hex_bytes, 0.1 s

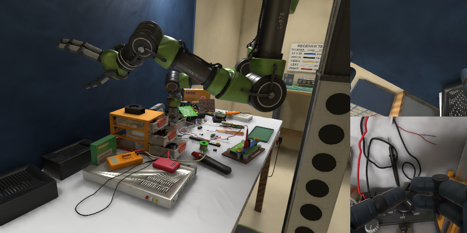R 9 388 1128, -2 100 -7, -25 -7 -97, 6, tips 0 -12 129, 12 11 130, -12 11 130. L -282 66 660, -99 9 14, 15 83 53, 126, tips 0 75 145, 12 -74 147, -12 -74 147. Base. Camera 475, 1 30 95, 100 -3 0

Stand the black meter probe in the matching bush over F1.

7F6816836800800800F4A800800800800800800800800800800800800800800800000800800800800800800800800800800800800
